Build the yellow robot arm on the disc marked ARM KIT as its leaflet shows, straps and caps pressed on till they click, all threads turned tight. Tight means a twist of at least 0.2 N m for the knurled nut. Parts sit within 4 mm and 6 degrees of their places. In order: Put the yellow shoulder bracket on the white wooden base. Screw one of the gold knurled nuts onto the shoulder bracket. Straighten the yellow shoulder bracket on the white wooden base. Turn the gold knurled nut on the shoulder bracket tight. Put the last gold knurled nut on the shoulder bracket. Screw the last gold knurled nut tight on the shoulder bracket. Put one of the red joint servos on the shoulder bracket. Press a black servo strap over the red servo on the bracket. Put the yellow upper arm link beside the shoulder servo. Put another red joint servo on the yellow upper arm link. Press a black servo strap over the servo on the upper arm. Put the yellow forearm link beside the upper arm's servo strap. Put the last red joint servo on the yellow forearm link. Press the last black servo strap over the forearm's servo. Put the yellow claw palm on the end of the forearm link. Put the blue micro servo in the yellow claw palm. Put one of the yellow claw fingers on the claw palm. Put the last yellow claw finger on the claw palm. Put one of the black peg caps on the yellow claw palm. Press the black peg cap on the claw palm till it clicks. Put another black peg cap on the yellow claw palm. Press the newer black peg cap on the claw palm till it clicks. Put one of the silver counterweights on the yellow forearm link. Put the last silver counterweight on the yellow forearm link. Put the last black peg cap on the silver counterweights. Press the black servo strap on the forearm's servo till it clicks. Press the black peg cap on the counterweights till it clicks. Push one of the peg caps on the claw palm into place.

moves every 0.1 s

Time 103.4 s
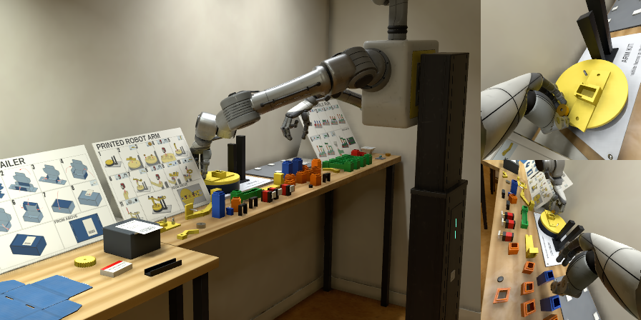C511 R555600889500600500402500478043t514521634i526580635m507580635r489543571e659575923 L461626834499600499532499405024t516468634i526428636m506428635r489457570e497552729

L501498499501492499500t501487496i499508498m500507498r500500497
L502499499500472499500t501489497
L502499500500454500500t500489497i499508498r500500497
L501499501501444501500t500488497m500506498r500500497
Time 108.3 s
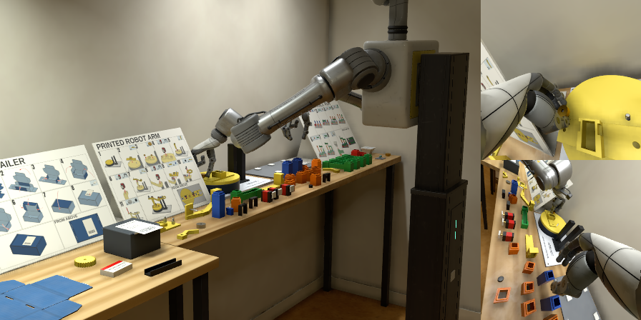C511 R555600889500600500403500478043t514521634i526580635m507580635r489543571e659575923 L461626834500600499599500485023t515469634i526430635m507430635r488453560e506574745

L501499498501559499500t500498499e488471453
L501499498501558499500i500501500
L501498498502556499500t500499500
L501498499502551499500i499499500m500501501r501503511
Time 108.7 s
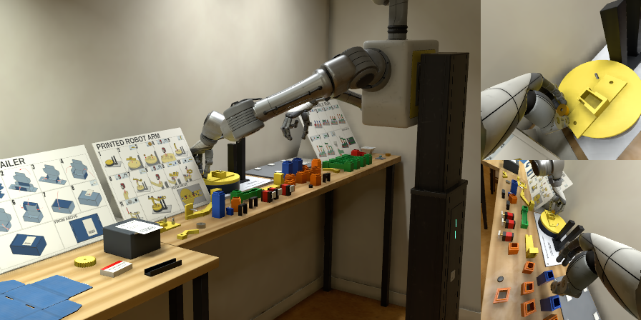C511 R555600889500600500402500478043t514521634i526580635m507580635r489543571e659575923 L461626833499600498554499416022t516468634i526429635m506429635r489453561e500560729

L500497499502538499500t500499500i499501500m500501500
L500496499502522499500t500492498i499504499m500504499r500502506e490474505
L501497499501500499500t501486496i499508498m500506497r500500497
L501498500500479499500t501486496i499508498m500506497r500500497
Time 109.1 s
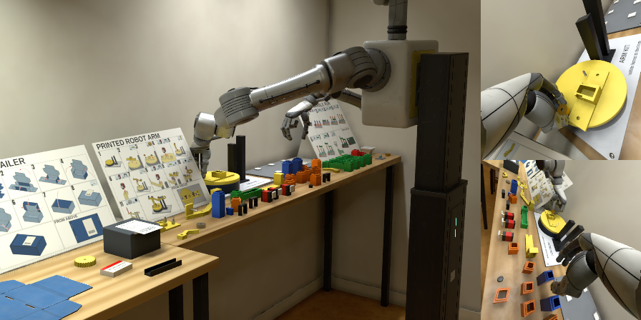C511 R555600890500600500403500478043t514521634i526580635m507580635r489543571e659575923 L461626833500600499537499407018t516465633i525429635m507431634r489456567e497551729

L502499500500461500500t501486496i499509498m500507498r500500497
L502499501501448501500t501487496m500506498r500500497
L501499501501442501500t501487496
L501499501500441501500t501486496r500499497e512534541
